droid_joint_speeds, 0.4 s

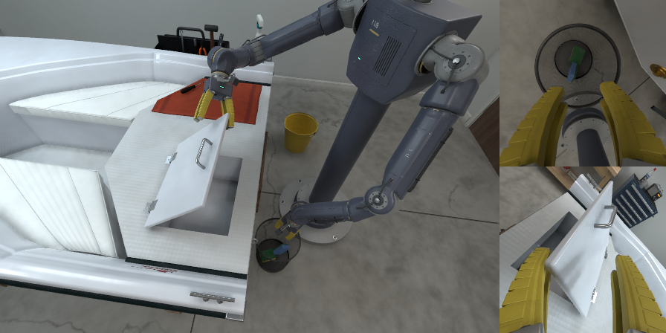R joints 50 31 -44 98 -126 65 -69, 700 -59 1037, 43 75 -51, 85 -15 50, 92. L joints 31 23 -87 58 -143 42 58, 448 186 428, 10 -14 -98, 32 -93 17, 54. Camera 893 575 1630, -30 -55 -78, -90 42 5

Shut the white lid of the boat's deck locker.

[0.02, -0.02, -0.28, 0.03, 0.01, -0.07, -0.54, 0.03, 0.00, 0.00, 0.00, 0.00, 0.00, 0.00, 0.00, 0.51]
